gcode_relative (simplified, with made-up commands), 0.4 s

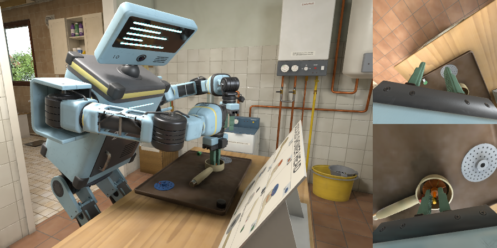R 432 142 834, 0 1 -100, 32 95 1, 16. L 423 368 942, 0 1 -100, 71 -71 0, 46. Base. Camera 713 -724 1197, -42 88 -21, 90 43 0

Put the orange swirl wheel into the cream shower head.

T1 G91 G1 X-0.2 Y-0.3 Z-2.6 A0.0 B0.0 C0.0 S0.0
